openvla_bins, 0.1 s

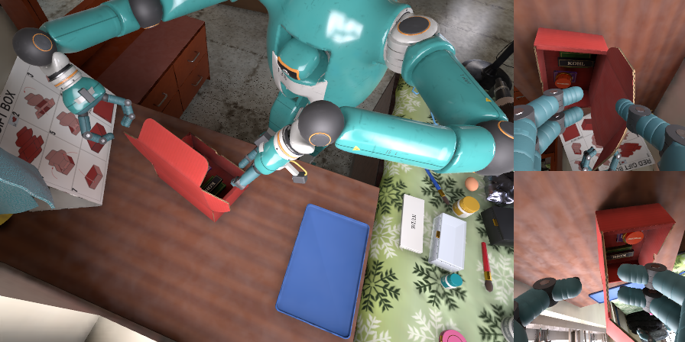R -342 -97 730, 45 65 61, 62 -72 32, 31, tips 0 -25 129, 12 24 131, -12 24 130. L -32 6 637, -57 35 74, -45 62 -64, 32, tips 0 25 145, 12 -24 147, -12 -24 147. Base. Camera 796, 6 -51 -86

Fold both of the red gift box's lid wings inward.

128 128 128 128 128 128 63 128 128 128 128 128 128 128 128 128 128 137 126 146 132 124 65 128 128 128 128 128 128 128 128 128 128 128 128
